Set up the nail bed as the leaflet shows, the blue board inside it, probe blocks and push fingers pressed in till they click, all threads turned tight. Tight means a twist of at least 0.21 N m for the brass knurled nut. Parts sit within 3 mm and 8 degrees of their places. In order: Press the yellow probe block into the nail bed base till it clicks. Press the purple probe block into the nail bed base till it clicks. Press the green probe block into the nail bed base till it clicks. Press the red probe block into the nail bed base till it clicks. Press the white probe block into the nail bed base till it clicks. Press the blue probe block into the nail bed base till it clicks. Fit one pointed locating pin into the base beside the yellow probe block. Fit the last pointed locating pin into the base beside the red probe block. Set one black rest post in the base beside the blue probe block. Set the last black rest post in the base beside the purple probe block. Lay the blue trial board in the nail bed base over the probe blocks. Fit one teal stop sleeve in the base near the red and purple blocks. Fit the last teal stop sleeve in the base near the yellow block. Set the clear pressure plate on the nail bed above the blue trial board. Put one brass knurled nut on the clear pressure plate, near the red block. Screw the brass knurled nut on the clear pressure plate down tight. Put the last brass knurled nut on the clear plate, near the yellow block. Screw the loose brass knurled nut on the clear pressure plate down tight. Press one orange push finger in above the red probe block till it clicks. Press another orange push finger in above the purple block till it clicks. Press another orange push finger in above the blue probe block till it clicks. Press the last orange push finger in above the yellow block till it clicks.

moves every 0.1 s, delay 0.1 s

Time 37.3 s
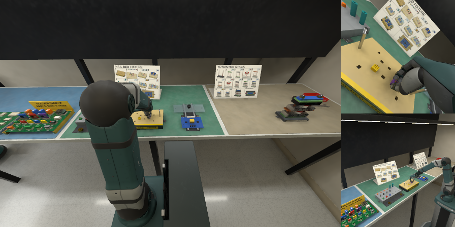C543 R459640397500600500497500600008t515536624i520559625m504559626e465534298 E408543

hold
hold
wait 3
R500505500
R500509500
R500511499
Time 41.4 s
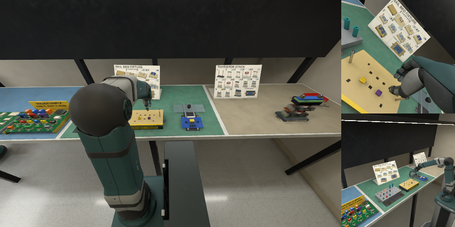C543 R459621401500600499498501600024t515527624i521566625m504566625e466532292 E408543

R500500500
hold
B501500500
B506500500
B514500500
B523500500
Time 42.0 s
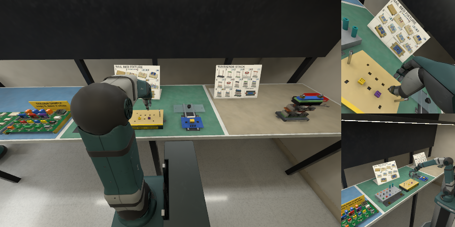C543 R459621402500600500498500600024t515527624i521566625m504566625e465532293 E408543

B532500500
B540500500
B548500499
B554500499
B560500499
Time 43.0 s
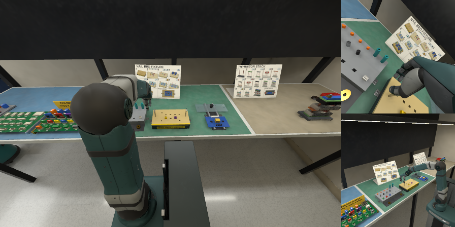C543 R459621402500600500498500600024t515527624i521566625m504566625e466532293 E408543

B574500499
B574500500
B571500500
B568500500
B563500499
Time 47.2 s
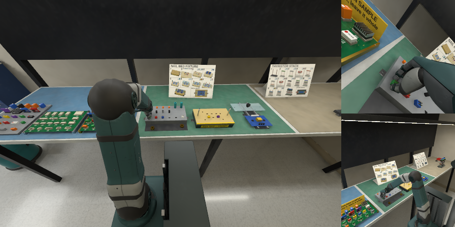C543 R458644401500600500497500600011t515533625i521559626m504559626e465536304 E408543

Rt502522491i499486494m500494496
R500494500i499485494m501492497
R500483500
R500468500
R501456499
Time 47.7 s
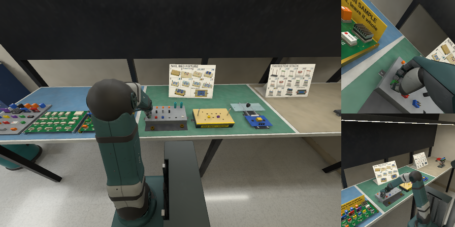C543 R458641401500600500497500600009t515535624i521558625m504560625e465535302 E408543

R501452496
R501456494
R502467492
R503479491
R502489492
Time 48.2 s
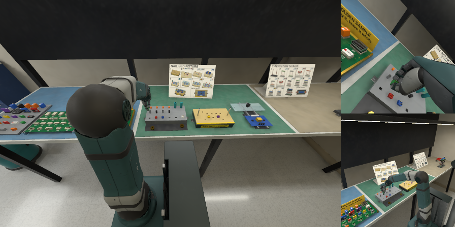C543 R458620399500600501497499600009t515535624i521558625m505560625e466532290 E408543

R501496495
hold
hold
hold
B498500500
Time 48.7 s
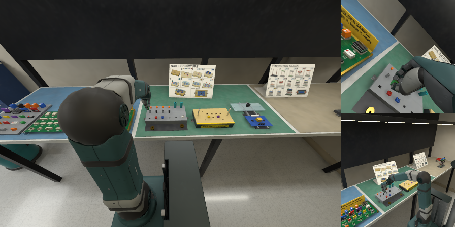C543 R459617397500600500497500600009t515535624i521558625m505560625e466531286 E408543

B492500500
B483500500
B474500500
B465500500
B456500500
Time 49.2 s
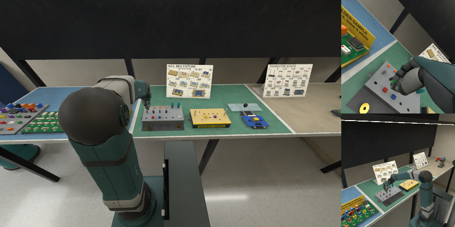C543 R459617397500600500497500600009t515535624i521558625m505560625e464531287 E408543

B449500500
B442500500
B437500500
B433500500
B429500500
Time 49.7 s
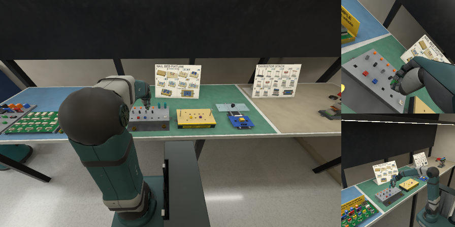C543 R459617397500600500497500600009t515535624i521558625m505560625e463531287 E408543

B427500500
B426500500
B426500500
B427500500
B431500500
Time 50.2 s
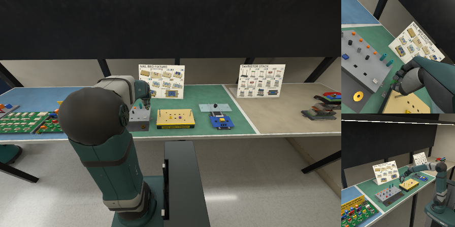C543 R459617397500600500497500600009t515535624i521558625m505560625e462531287 E408543

B435500500
B440500500
Rt503520493m500492496 B445500500
B452500500
B460500500
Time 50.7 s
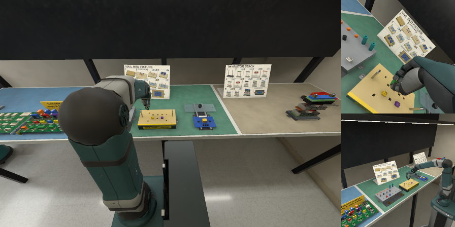C543 R459617397500600500497500600009t515535624i521558625m504559625e463531287 E408543

B469500500
B478500500
B487500500
hold
hold
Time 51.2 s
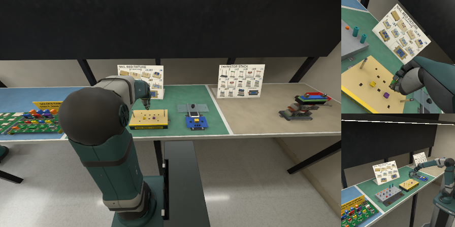C543 R459617397500600500497500600009t515535624i521558625m504559625e465531287 E408543

hold
hold
hold
hold
R499509500
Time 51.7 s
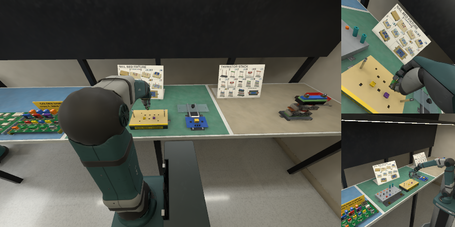C543 R459617397500600500497500600009t515535624i521558625m504559625e466531287 E408543

R499518500
R499528500
R499534500
R499534500
R499529500
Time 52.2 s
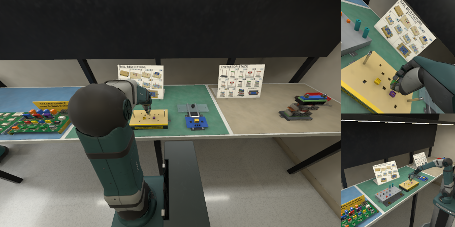C543 R458630397500600500497500600009t515535624i521558625m504559625e466532291 E408543

R499521500
R500515499
R500507500
hold
R500500500
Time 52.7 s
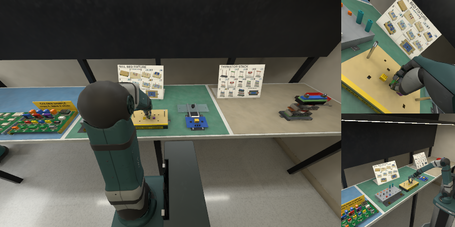C543 R458638397500600500497500600009t515535624i521558625m504559625e465533297 E408543

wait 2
R500501500
R500502500
R500503500
R500503500
R500503500
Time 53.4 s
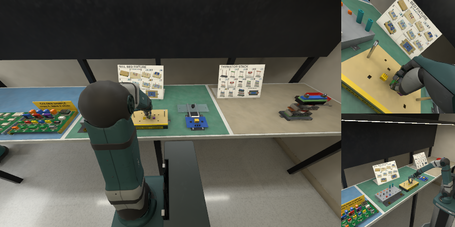C543 R458639397500600500497500600009t515535624i521558625m504559625e465534298 E408543

R500504500
R500504500
R500503500
R500502500
hold
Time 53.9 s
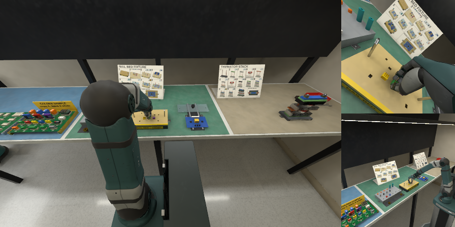C543 R458641397500600500497500600009t515535624i521558625m504559625e465534299 E408543

hold
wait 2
R500504500
R500508500
R500510500
R500512500
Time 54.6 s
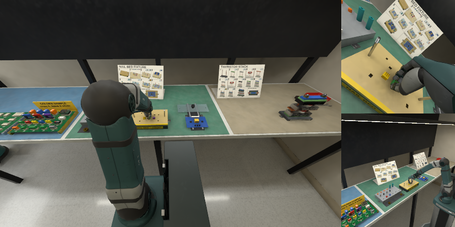C543 R458642398500600501497499600008t515535624i521558625m504558624e465534300 E408543

R500512500
R500510500t502522492m500495498
R500508500
R500505500
R500503500
R500501500
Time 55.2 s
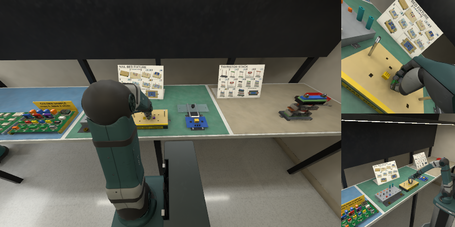C543 R458642397500600501497499600008t515535624i521557625m504558624e465534300 E408543

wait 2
Rt502517494i500489496m500495498
Rt501506499i500496499m500498500
Rt500499500i500501500m500501500
Rt500497500i499503500m500503500
Rt500495500i500505500m500505500
Rt500494499i500508499m500508500
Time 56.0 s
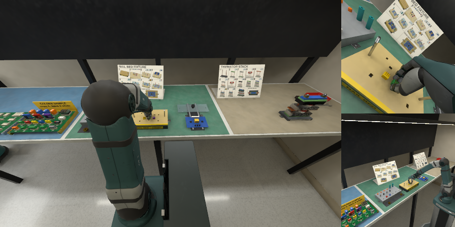C543 R458642397500600500497500600014t515532625i521560625m504561625e465534299 E408543

Rt500496500i500506500m500504501
Ri500503500
R500498500
R500490500
R500480500
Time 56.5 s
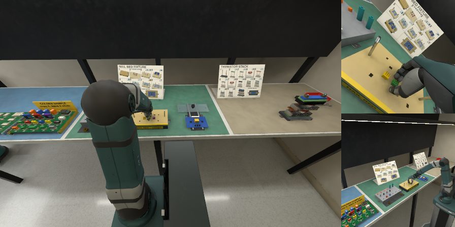C543 R458641397500600500497500600024t515527625i521566625m504566626e465534299 E408543

R500469500
R500462502m500501500
R500463505
R501469507
R501480509
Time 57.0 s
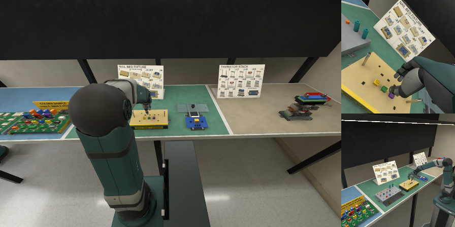C543 R458625398500600500497500600025t515527625i521566625m504567626e466532292 E408543

R501489510
R501496507
hold
R500500500
hold
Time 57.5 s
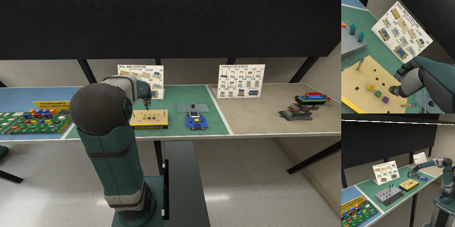C543 R459621401500600500497500600025t515527625i521566625m504567626e466532292 E408543

hold
B505500500
B513500500
B524500500
B533500500
B543500501
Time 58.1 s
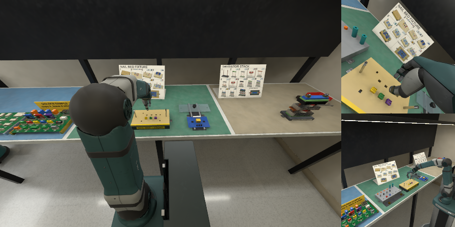C543 R458621401500600500497500600025t515527625i521566625m504567626e465532292 E408543

B550500501
B558500501
B563500500
B568500500
B571500500
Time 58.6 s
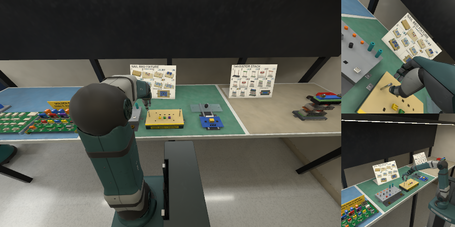C543 R458621401500600500497500600025t515527625i521566625m504567626e465532292 E408543

B573500501
B573500501
B571500501
B569500501
B565500501
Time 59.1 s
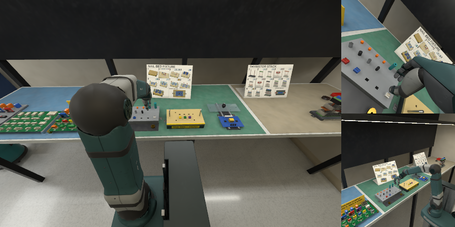C543 R459621401500600500497500600025t515527625i521566625m504567626e466532292 E408543

B560500501
B553500500
B546500500
B536500500
B527500500
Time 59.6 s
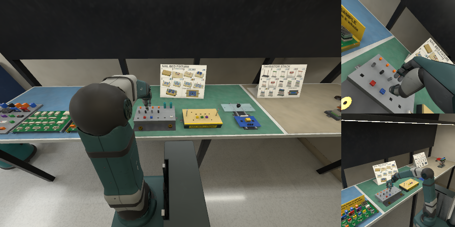C543 R459621401500600500497500600025t515527625i521566625m504567626e466532292 E408543

B517500500
hold
hold
hold
hold
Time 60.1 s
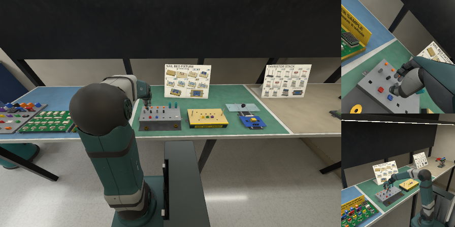C543 R459621401500600500497500600025t515527625i521566625m504567626e466532292 E408543

hold
hold
hold
R500510500
R500521501
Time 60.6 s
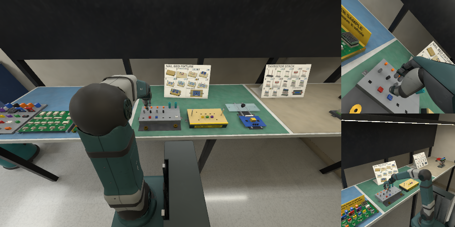C543 R459621401500600500497500600025t515527625i521566625m504567626e466532292 E408543

R500533501
R501539502
R500539501
R500533500
R500525500
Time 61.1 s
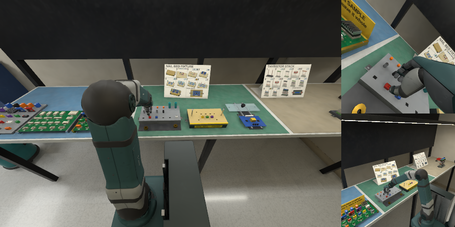C543 R459637402500600500497500600025t515527625i521566625m504567626e465534300 E408543

R501517499
R501509500
R500503500
hold
hold
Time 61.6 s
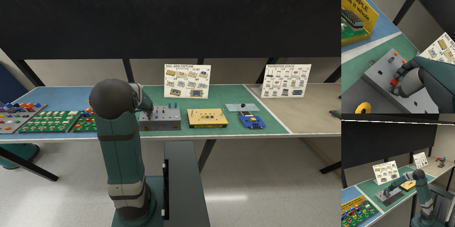C543 R459645402500600500497500600025t515527625i521566625m504567626e465536305 E408543

hold
R500499500
R499499501
hold
hold
hold
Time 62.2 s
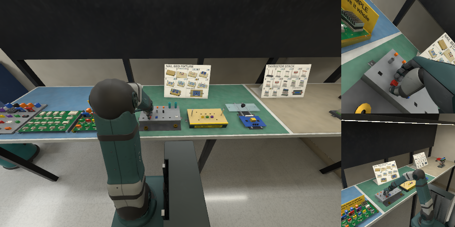C543 R459644402500600500497500600025t515527625i521566625m504567626e465536305 E408543

Rt500506500i500496500m500494500
hold
Rt500506499i500496500m500494499
Rt500506499i500496500m500494499
Rt500505500i500496500m500495500
Rt500499500i500495500m501500500
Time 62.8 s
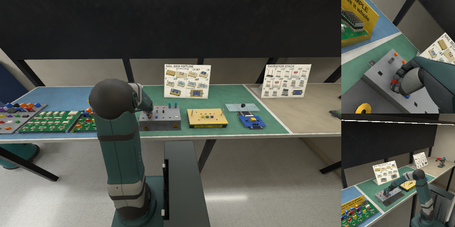C543 R459644402500600500497500600012t515534624i521561625m504559625e465536305 E408543

Rt500503499i500498499m500499499
Rt501512496i500495498m500496498
Rt502520493i500491496m500493497
Rt502521492i499489496m501493497
R500493500i499488496m501492497
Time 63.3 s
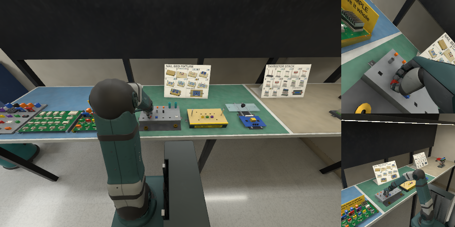C543 R459644402500600500497500600009t515535624i521559625m504559625e465536305 E408543

R500482500
R500468500
R500456501
R501452503
R501457506
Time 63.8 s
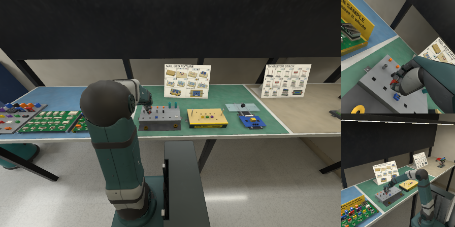C543 R459630403500600500497500600009t515535624i521559625m505558625e465534298 E408543

R502468509499501500500
R502479511
R502490509
R501496505
hold
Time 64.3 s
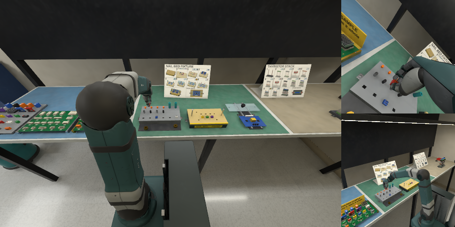C543 R459618407500600500498500600009t515535624i521559625m505558625e466533296 E408543

hold
hold
B498500500
B492500500
B483500500
B473500500
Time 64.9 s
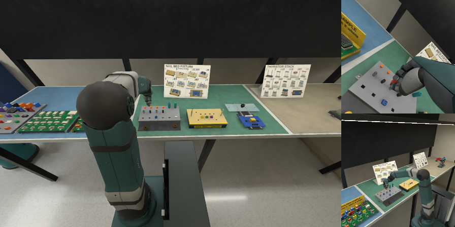C543 R460618407500600500498500600009t515535624i521559625m505558625e466533296 E408543

B464500500
B455500500
R500500500 B448500501
B441500501
B436500501
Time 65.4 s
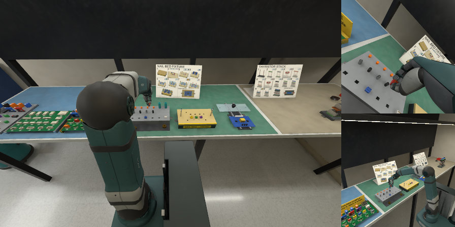C543 R460618407500600500498500600009t515535624i521559625m505558625e463533296 E408543

B432500500
B429500500
B426500500
B426500500
B427500501
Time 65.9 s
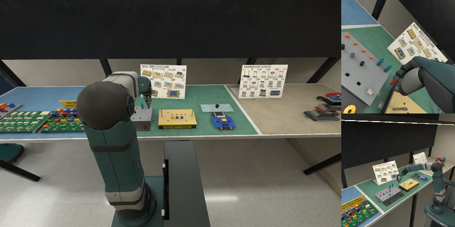C543 R459618407500600500498500600009t515535624i521559625m505558625e462533296 E408543

B430500501
B433500501
B437500500
B442500500
B449500500
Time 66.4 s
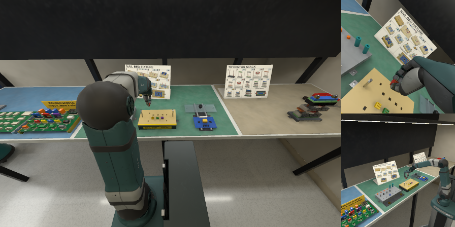C543 R459618407500600500498500600009t515535624i521559625m505558625e462533296 E408543

B457500500
B465500500
B474500500
B484500500
B494500500
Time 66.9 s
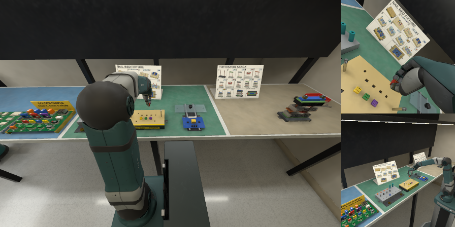C543 R459618407500600500498500600009t515535624i521559625m505558625e464533296 E408543

hold
hold
hold
Rt503519493m500492496
hold
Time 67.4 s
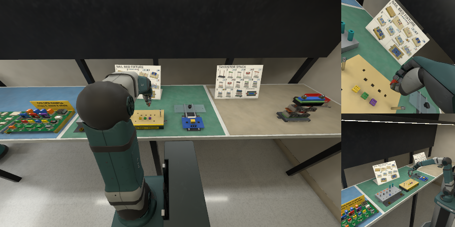C543 R459618407500600500498500600009t515535624i521559625m505558625e466533296 E408543

hold
hold
R500509500
R500518500
R501529500
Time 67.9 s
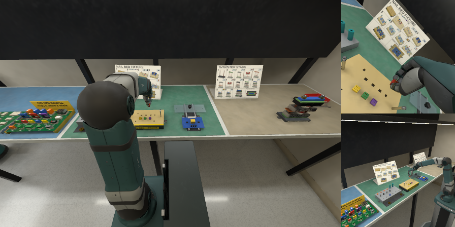C543 R459620407500600500498500600008t516535624i521559625m504558625e466533296 E408543

R501534500
R501534499
R500529499
R500521499
R500514500
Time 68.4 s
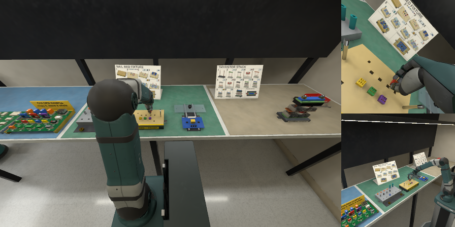C543 R460636407500600499498501600008t516535624i521559625m504558625e466535303 E408543

R500508500t501519493
hold
hold
hold
hold
R499501500501497498500
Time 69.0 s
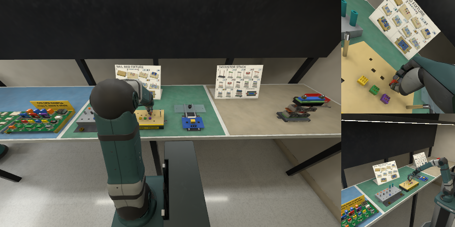C543 R460638407500600500498500600008t516535624i521559625m504558625e466536305 E408543

R499501500501495496500
R499501500500496497500
hold
R499502500
R499503500
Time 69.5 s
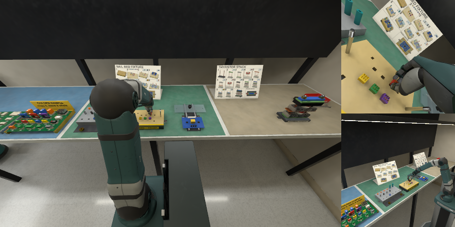C543 R459639407504600500493500600008t516535624i521559625m504558625e465536305 E408543

R500503500
R500503500
R500504500
R500503500
R500502500
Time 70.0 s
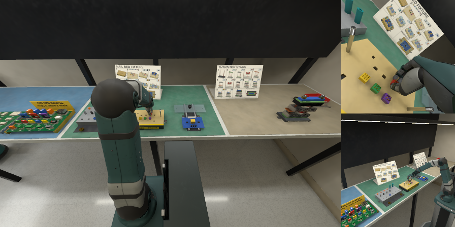C543 R459641407504600500493500600008t516535624i521559625m504558625e465537306 E408543

hold
hold
hold
hold
R500505500
R500509499
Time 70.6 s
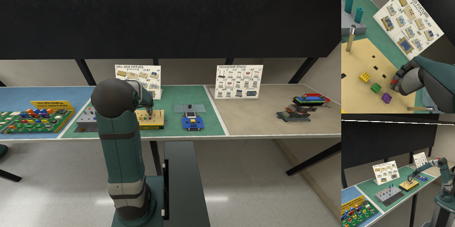C543 R459641407504600500493500600008t515535624i521559625m504558625e465537307 E408543

R501510499
R501512499
R500512499
R500510499
R500508499
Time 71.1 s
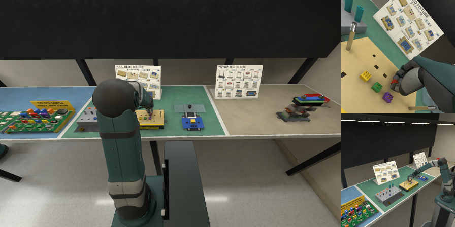C543 R460642407504600501493499600008t515535624i521558625m504557624e465537308 E408543

R500505499
R500503499
R500501499
hold
hold
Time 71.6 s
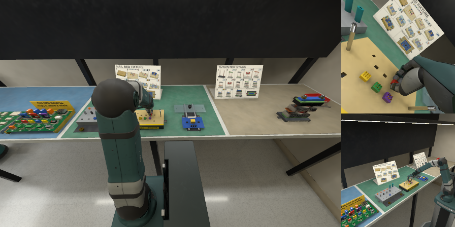C543 R460642407504600501493500600008t515535624i521558625m504558625e465537307 E408543

Rt501515495i500491497m500495498
Rt500505499i500497499m500498500
Rt500499500i500501500m500501500
Rt500497500i500503500m500503500
Rt500495500i500505500m500505500
Rt500494500i500506500m500507500
Rt500496500i500506500
Rt500497500
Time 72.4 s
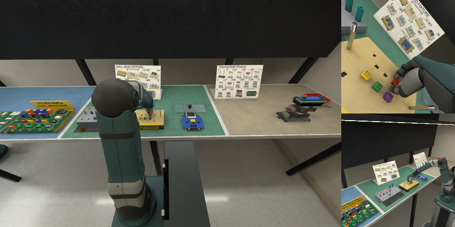C543 R460642406504600500493500600021t515528624i521565625m504565625e465537307 E408543

R500499500t500499500i500503500
R500491500
R500480500i500500501
R500468499i500498500
R500461498
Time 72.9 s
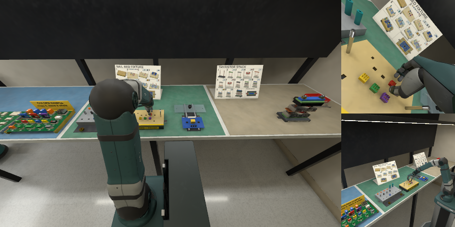C543 R460637406504600500493500600025t515527624i521568626m504566625e465536305 E408543

R501462496
R501469493
R501479491
R501489490
R500496493
